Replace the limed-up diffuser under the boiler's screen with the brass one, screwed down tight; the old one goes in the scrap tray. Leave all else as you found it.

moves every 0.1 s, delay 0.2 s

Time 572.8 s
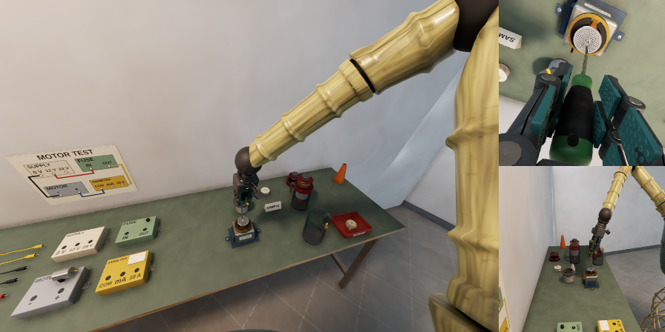C534 R495620373485595527414501449031e587486322

R503500504500464500500e549543515
R502500504500464500500e543545515
R501500505500464500500e536545515
R500501506500463500500e528544515
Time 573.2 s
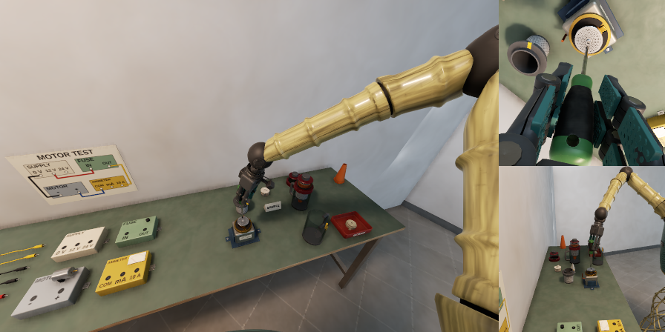C534 R496620375473595515454501411031e608504329

R500501506499463500500e520542515
R499500505499462500500e513540516
R497500505500460501500
R496500506500459501500
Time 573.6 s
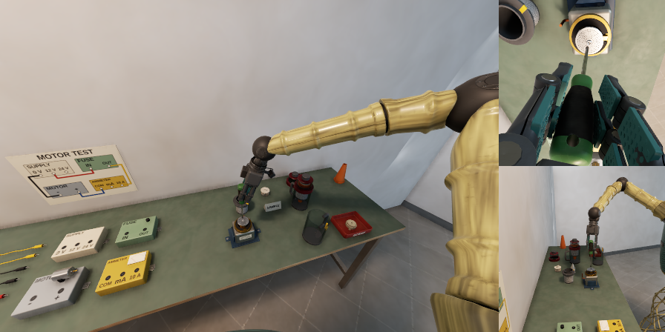C534 R496620378469595497509500400031e618523335

R495500506500457500500e489527519
R494500505500453500500e482525521
R493501505500451500500e476521521
R491501504500449500500e470517521
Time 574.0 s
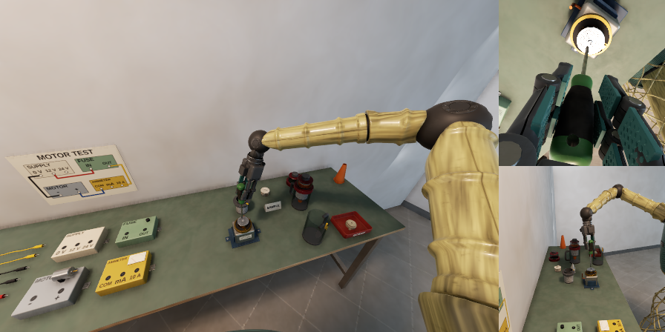C534 R495620380477595478569500428031e614535344

R490501502501447500500e465513520
R489500501501445500500e464510518
R491499500500453500500e468507514
R495500500500475500500
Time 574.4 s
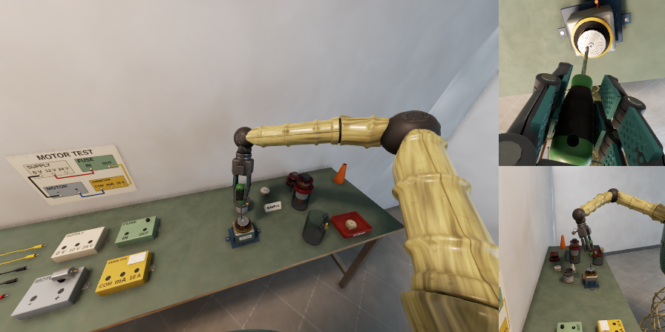C534 R491620382499595469600501499031e600542352

R499500499500493500500
hold
hold
hold
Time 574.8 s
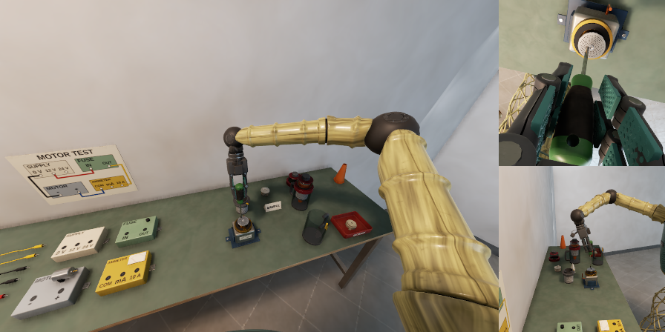C534 R490620382506595469598501522031e595542354

R503502499
R508504498
R507504498500500501500
R503505499
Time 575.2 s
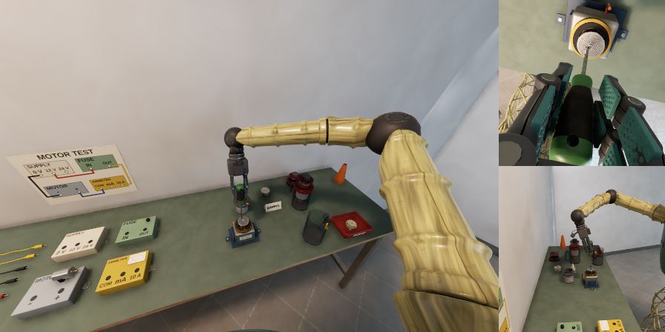C534 R492621381506595469598500522031e597543354

R500506500500505500500
R500506500500512500500
R504504500501525500500e516500494
R506504499501538500500e526498489
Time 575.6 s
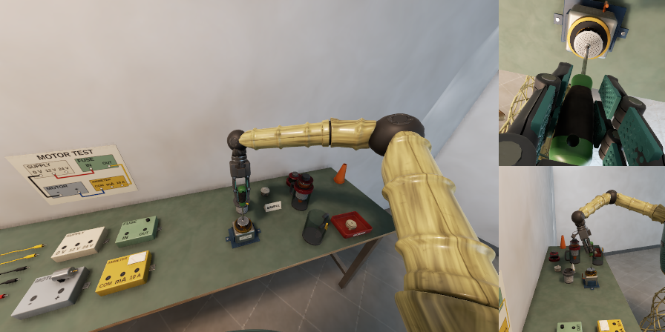C534 R493623381503595468599501513031e599543353

R507504498500544500500e529495486
R507504497500545500500e528491484
R505504496500546499500e526487483
R505504495500546498500e521483483
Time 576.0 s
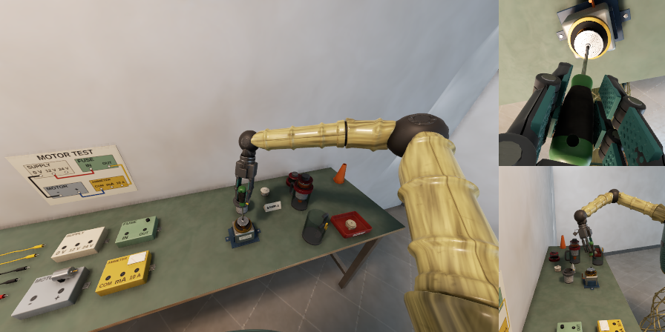C534 R495623380483595473588502453031e611541347

R504504494500545498500e517479482
R503504494499544499500
R502504494499543499500
R501504493499541499500e496468487
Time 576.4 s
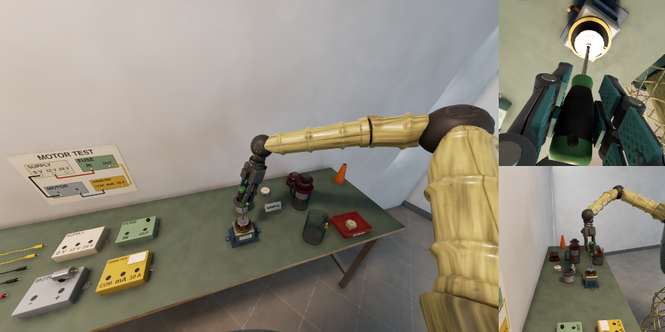C534 R497623378470595490538503408031e619532339

R499504493499538499500e490465488
R498504494498536499500e481463490
R498504494498536499500e475462491
R497504494498536499500e469461491
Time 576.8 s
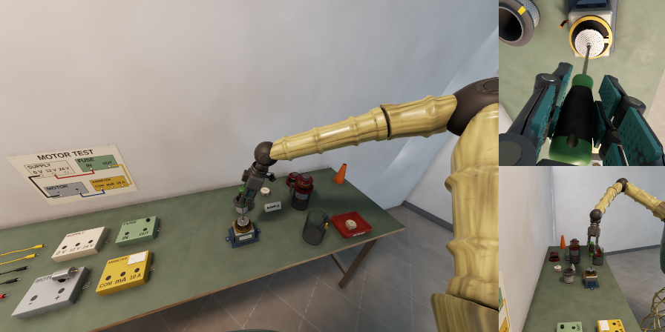C534 R497623376469595509480503402031e616516333

R497504494498535499500e462461492
R496504495498535499500e457462492
R495504495499536500500e453465492
R495504496499537500500e451470493
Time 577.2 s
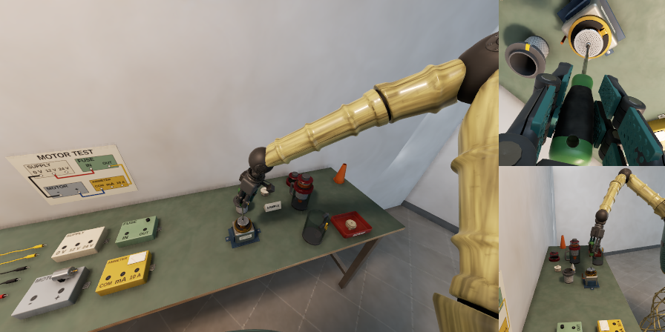C534 R496623374477595523433502426031e601498328

R494503497498538500500e449474494
R493503498498540501500e448479494
R493503498499543501500e448483495
R492503499499545501500e449488497
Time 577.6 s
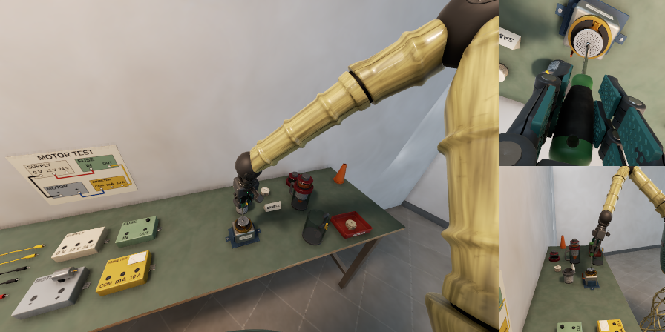C534 R494623373494595531403502475031e578485324

R492503502499545501500e452493498
R493503503500545502500e457497499
R495503504501545502500e461500500
R496503506501545501500e464503502
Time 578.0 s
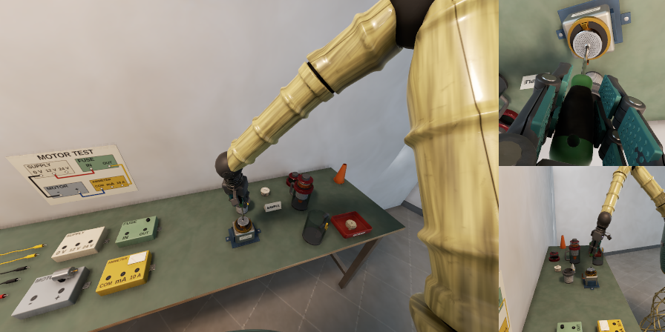C534 R491623373515595527409503542031e557481322

R496503507501546501500e468505503
R497504507502546500500e472506503
R499504507502545500500e476507504
R500503507502542500500e481506504
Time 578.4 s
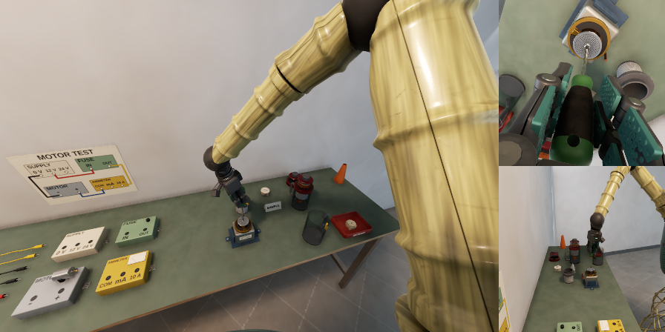C534 R490623375528595513449503586031e547483323

R500497505502528500500e490501500
R500491502502509500500
R501489498503491500500
R501492493501478500500e508491492
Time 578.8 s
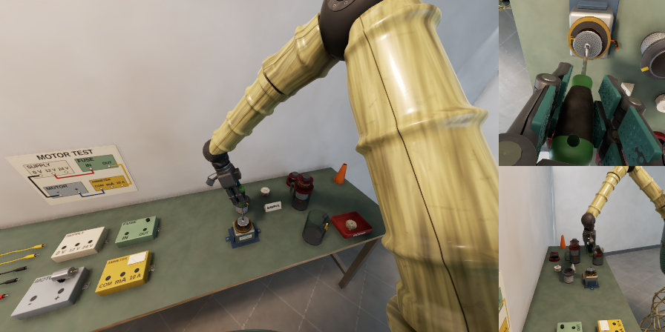C534 R489622377531595499496502600031e541485324

R501497492500463500500e518493494
R503500494500451500500e526493495
R504500494500445500500e534494497
R505499494500445500500e542497499
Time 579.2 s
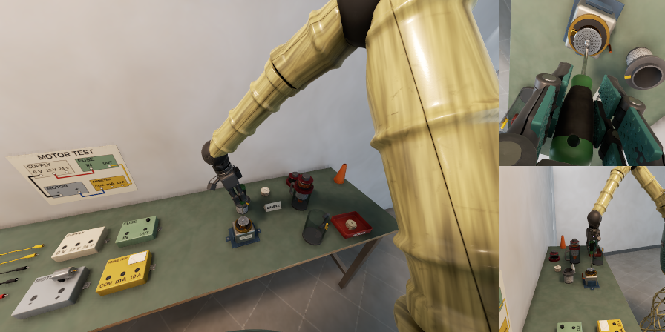C534 R490620375528595513455501589031e545481322

R506500495500445500500e550503502
R507500497500445500500e557509505
R507500499499449500500e559515507
R507500501499453500500e557520508
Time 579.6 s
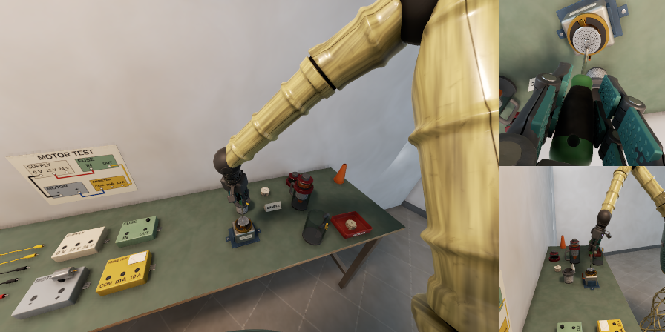C534 R492620373506595531401501515031e569482322

R506500501500456499500e555524509
R504500502500460500500e551528509
R504501503500463500500e548531509
R504500504500463500500e545535510
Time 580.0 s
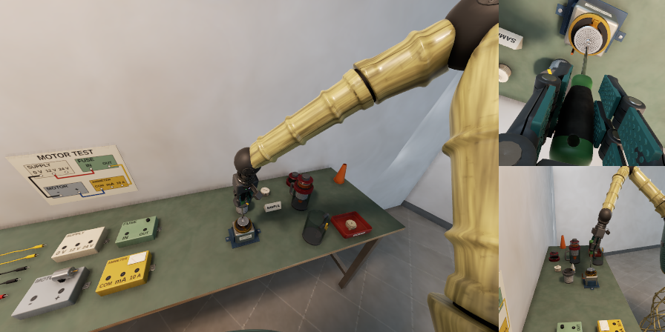C534 R495620373485595528414501450031e592492326

R503500505500463500500e542538511
R502500505500464500500e537540511
R501501505500464500500e530541512
R500500505500463500500e525540512
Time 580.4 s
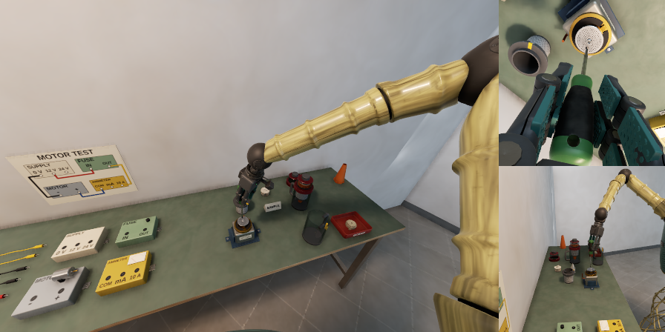C534 R496620375473595516453502412031e611508330

R500500505500463500500e519539513
R500500505500462500500e512537514
R498501506500460500500e504533515
R496501506500459500500e496530517
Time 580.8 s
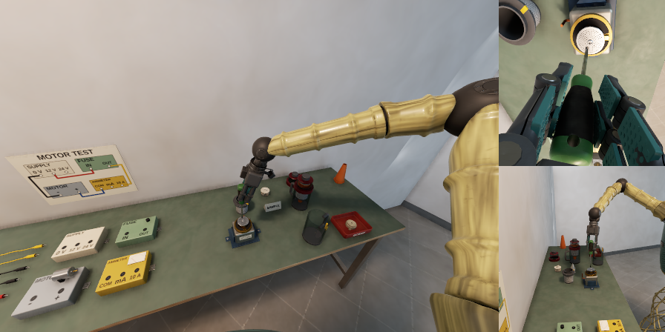C534 R496620378469595499508501400031e619525336

R495500505500457500500e489527518
R494500505500454500500e482524520
R493500505500451500500e476521521
R491500504500449500500e469517521
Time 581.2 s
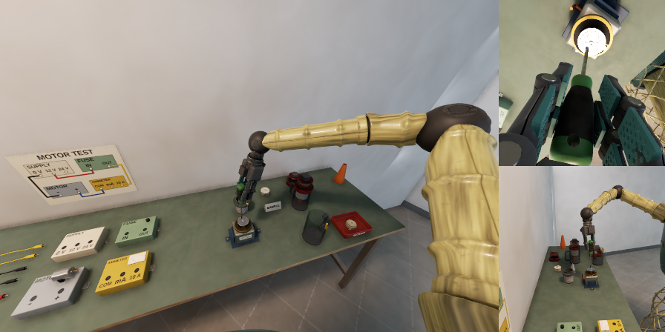C534 R495620380476595480567501426031e615537344

R490501503500447500500e465513520
R489500501500445500500e464510518
R491500500500451500500e468506514
R495500500500473500500
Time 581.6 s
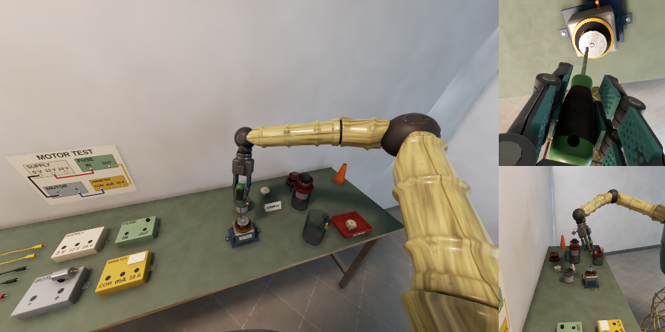C534 R491620382498595469600501498031e600543352

R498499499501492500500
R500499499
R500500499500500500500
R501501500
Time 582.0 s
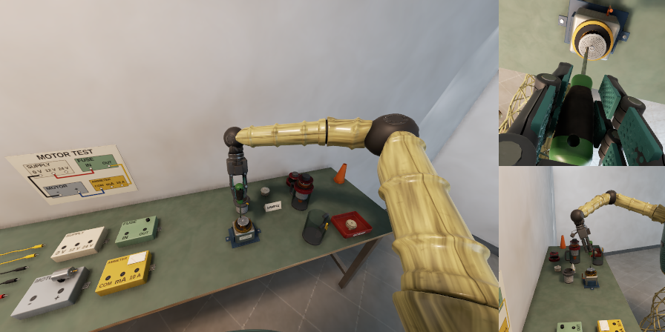C534 R489620382506595470598501522031e595544354

R505502499
R509503498
R507503498
R502504499500502500500
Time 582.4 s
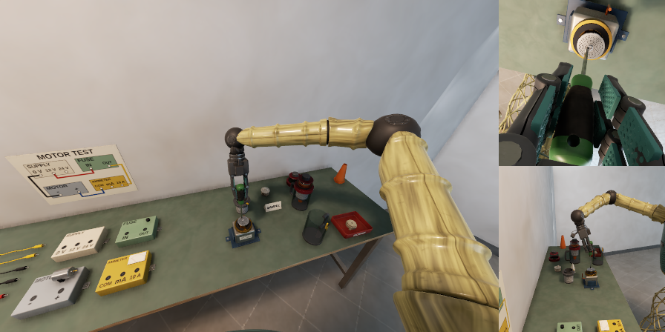C534 R492621381506595469598501522031e598544354

R500507500500506499500
R501507500500514500500
R504503499501528500500e519501493
R506503498501540500500e527499489
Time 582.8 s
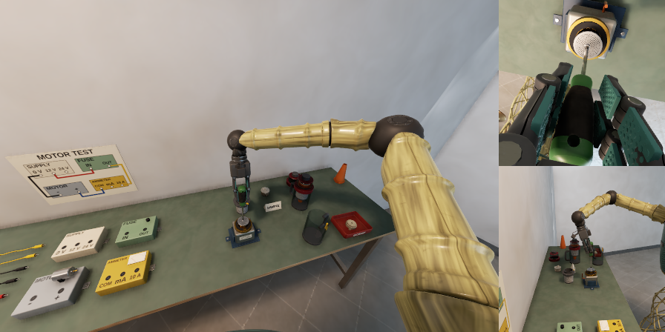C534 R493623381503595468599501511031e600544353

R507504498500544500500e529495486
R506504497500545499500e526491485
R505504496500545499500e525487483
R505504495500546499500e520483483
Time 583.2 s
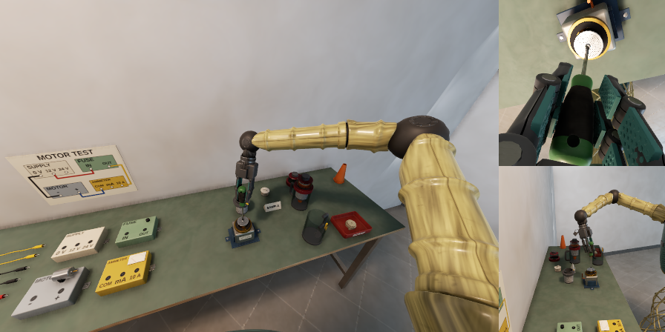C534 R495623381485595472591502458031e608543349

R504503494499546499500e518479482
R503503494499544499500e510476484
R501503494499542499500e503473486
R500503494499540499500e496470488
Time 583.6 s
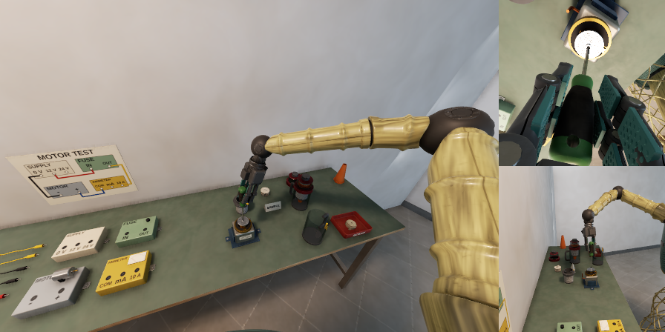C534 R497623378470595491535503407031e620533339

R499503494498538499500e490467489
R499503494498537499500e483465491
R498503494498536499500e477464492
R497503494499535499500e471463493
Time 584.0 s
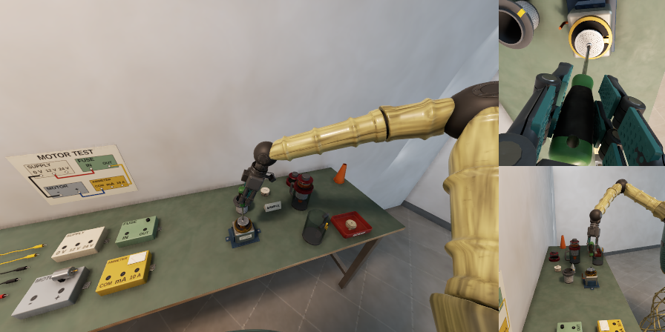C534 R497623376469595509478502403031e617518334

R496503494499535499500e467464493
R496503495498536500500e462466494
R495503496498536500500e460469495
R494503496499537500500e457473496
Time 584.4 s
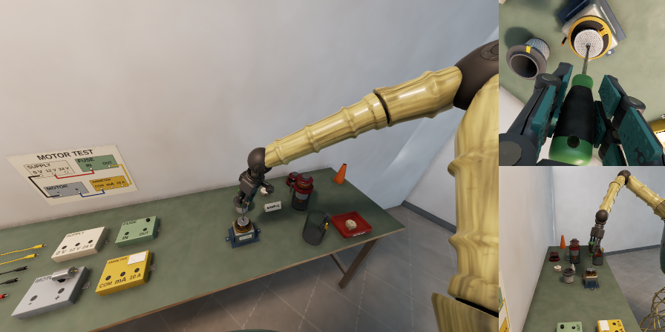C534 R496624374479595523431502428031e603502330

R494503497499539500500e454476496
R493503498499541501500e453479497
R493503499499543501500e452483498
R492503500499544501500e452487499
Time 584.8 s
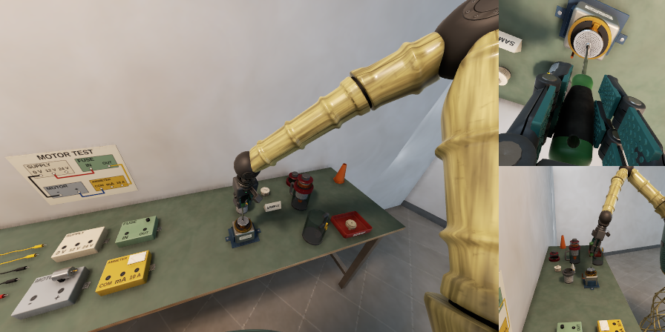C534 R494623373495595531402502479031e583490327

R493503502500545501500e455492500
R493503503500545501500e458495501
R494503505501545501500e462498501
R495503506501545501500e466501502
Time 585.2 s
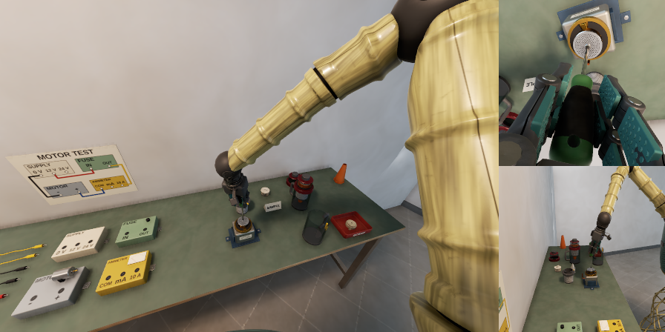C534 R491624373516595526411503545031e563486327

R496503507501546501500e470503502
R498503507502546501500e474504503
R499503507502545500500e478505504
R499501507502541500500e483504503
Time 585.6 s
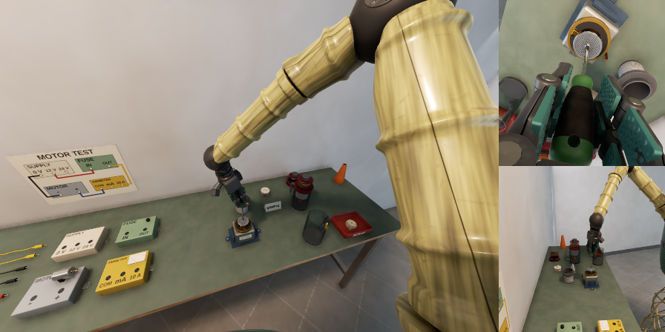C534 R490623376529595510460503591031e550487328

R500495504502524500500
R500490501503505500500
R500489497503488500500
R500493493501474500500e511493494
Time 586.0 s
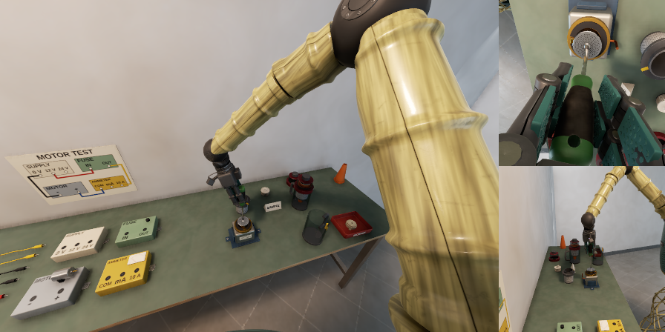C534 R489622377531595500496502600031e547487327

R502497493500460500500e521495497
R503500494499450500500e528496497
R505500494499446500500e536498498
R505500493500444500500e544502499
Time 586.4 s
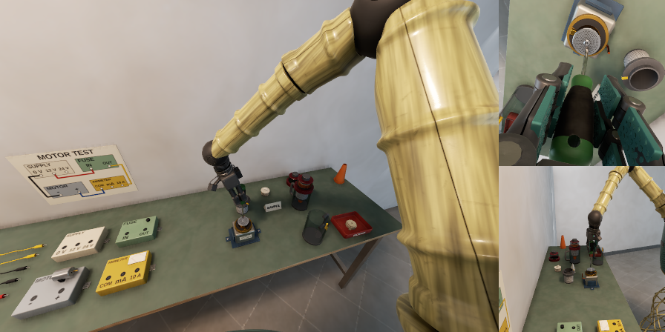C534 R490620375526595517442501582031e555484325

R506500495500444500500e551506501
R506500498500446500500e555512503
R507500500500450500500e556517505
R507501501499454500500e554522505
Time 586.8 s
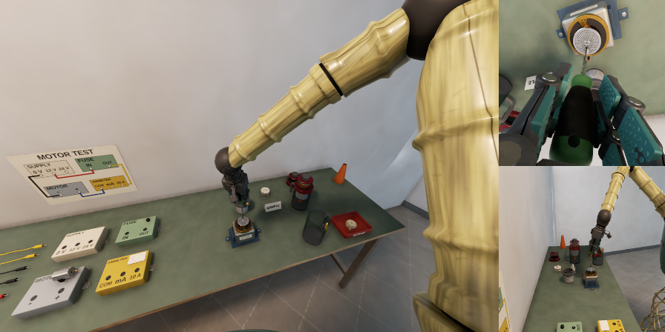C534 R492620373504595531401501511031e576487326

R505500502499458500500e550525505
R504500502500461500500e546527506
R504500503500462500500e542529506
R503500504500463500500e539532507
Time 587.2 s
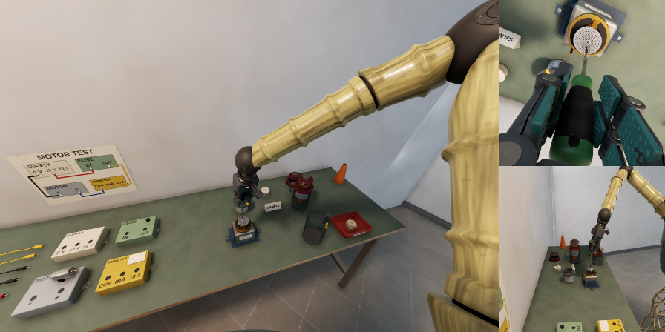C534 R495620374485595527415501448031e598497328

R503500505500464500500e536535508
R502500504500464500500e532537509
R501500505500463500500e526538510
R500500505500463500500e520537511
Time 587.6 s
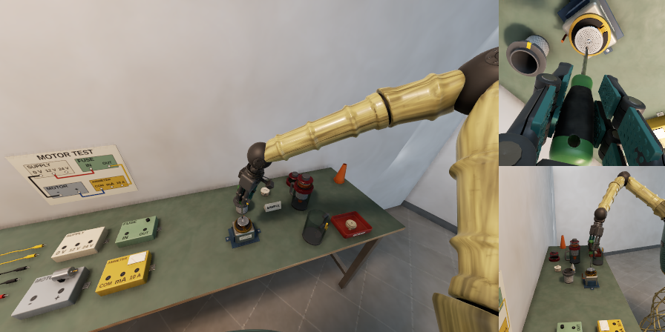C534 R496620375473595514455501411031e613512332

R500500506500463501500e513536512
R499501506500462501500e508533513
R497501506500460500500e500531515
R496500506500458500500e493529517
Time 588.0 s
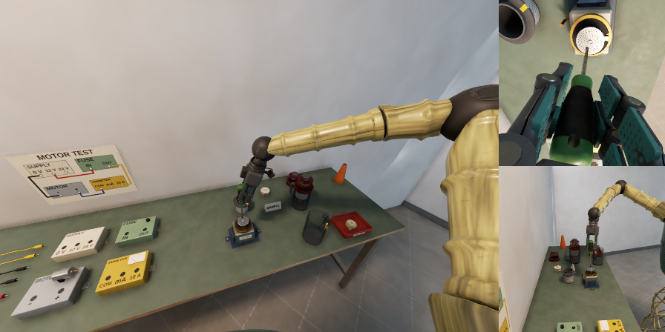C534 R496620378469595497511501401031e620528337

R495500505500456500500e487525518
R494500505500453500500e481521519
R493500505500451500500e474518520
R491500504500449500500e469515520
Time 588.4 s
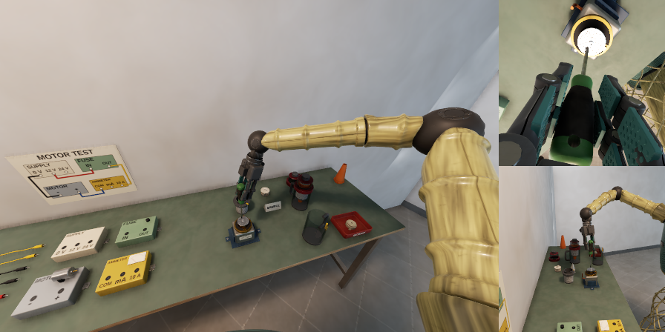C534 R494620380478595479570501429031e614539345

R490501503500446500500e466512519
R489501501500445500500e463509518
R491500500500455500500e470505513
R495500499501477500500
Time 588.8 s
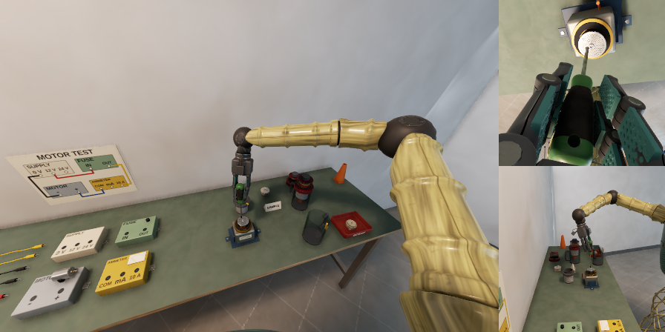C534 R491621382500595468600501502031e600545353

hold
R501499499
hold
R501501499
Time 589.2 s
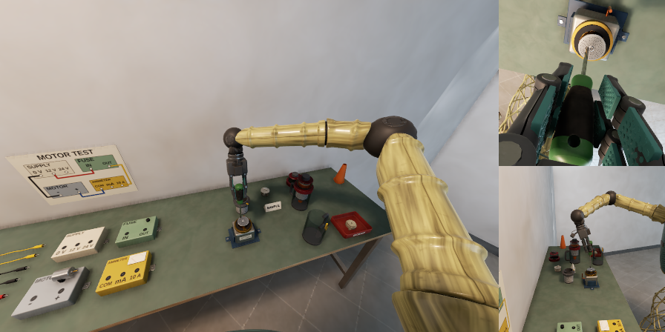C534 R489621382506595470598501522031e596545355

R506503498
R509504497
R507504498499500501500
R502505499499502500500
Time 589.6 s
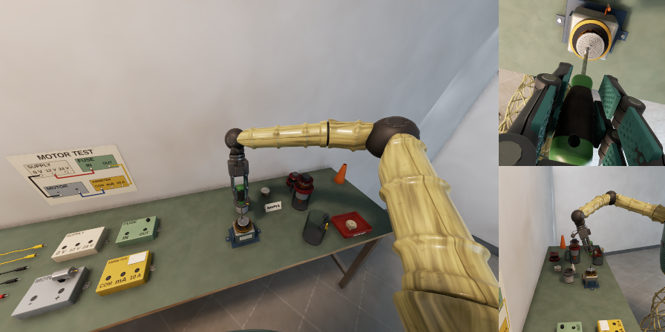C534 R492622381506595470598501522031e598546354

R500506500500506500500
R501506500500516500500
R505504499500531500500e520501492
R507504498501542500500e528499488
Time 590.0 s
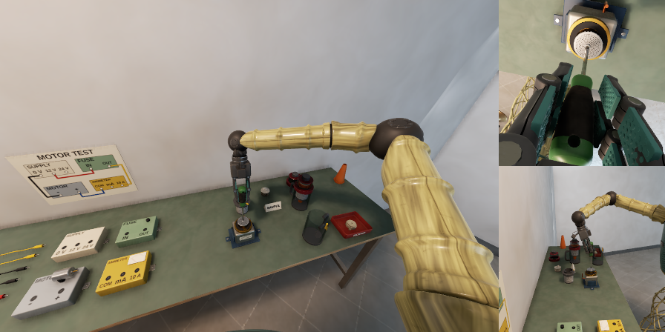C534 R493624381502595469600501510031e601546353

R507504497500545499500e530495485
R506504497499545499500e527490484
R505504496499545498500e523487484
R504504494499546498500e521483483
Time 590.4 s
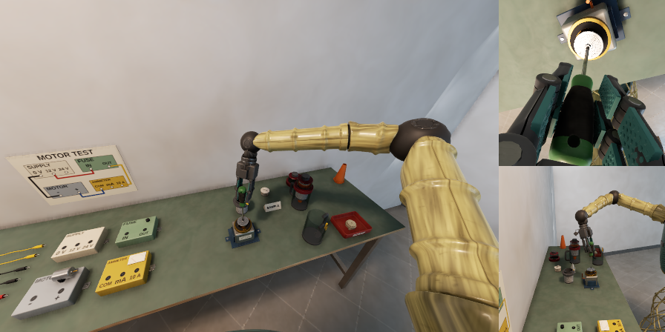C534 R495624380481595475585503447031e613544347

R504504494499546499500e516479483
R503504494499544499500e511476484
R501504494498541499500e503474487
R500504494498540499500e497471489
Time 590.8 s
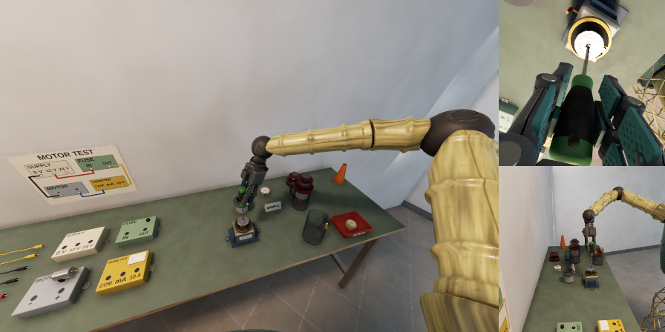C533 R497624378469595492532503405031e621535339

R499504493498538499500e491469491
R499504493498537499500e485468492
R498503494498536499500e479467493
R497503494498535499500e474467495
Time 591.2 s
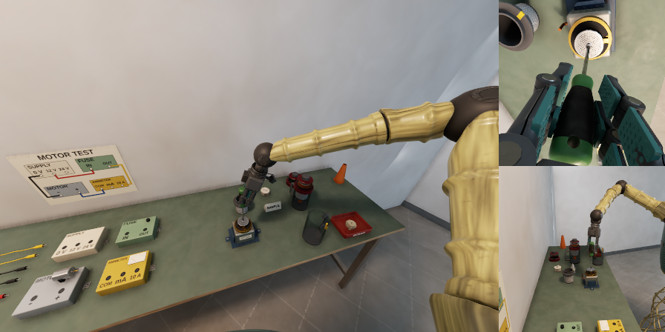C534 R497624375470595510475502403031e618521334

R496503495498535500500e470468496
R495503496499536500500e467470497
R495503496499536500500e464473498
R495503497498537500500e462476499
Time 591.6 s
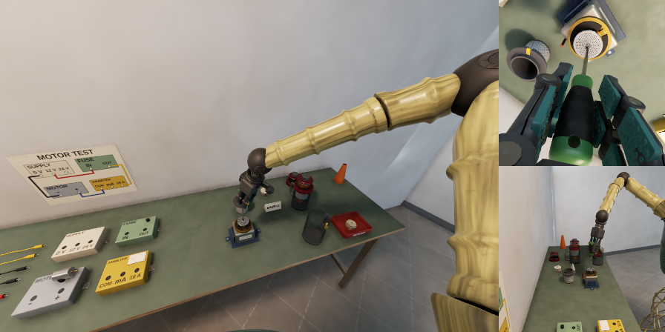C534 R496624374479595524429502430031e606506332

R494503497498539501500e459478500
R493503498499542501500e456481501
R492503499499544501500e454485502
R492503501499545501500e455489502
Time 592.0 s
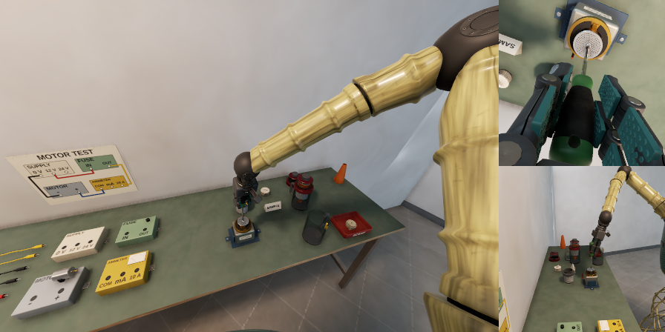C534 R494624373493595530404502473031e593497331

R493503503500545501500e458492502
R494503504501545501500e461495503
R495503505501546501500e464498503
R496503506501546501500e467500503
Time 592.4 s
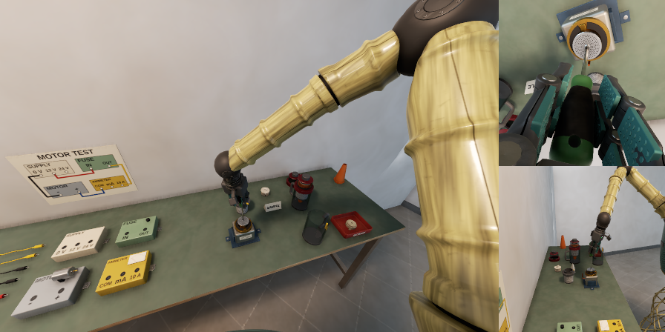C534 R491624373516595526412502547031e569491331

R497503507501545500500e472502503
R498503507501545500500e475503504
R499503507502545500500e479503503
R500501506502538500500e486502501
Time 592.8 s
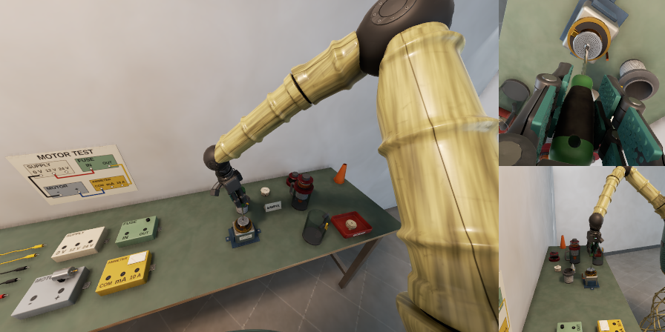C534 R489624376529595509462503593031e557492333

R500494504502521500500e495497497
R501489500502502500500e502492494
R501489496502485500500e506491493
R501495493501471500500e511494494
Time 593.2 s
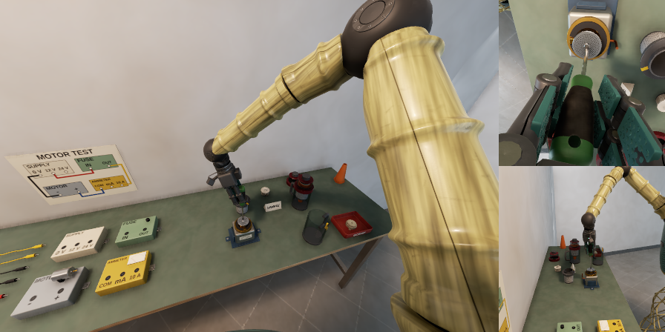C534 R489622377531595500495502600031e554491332

R501499493500458500500e519496495
R502500493499449500500e528497497
R505499493500445500500e537500498
R506499494500445500500e544504498
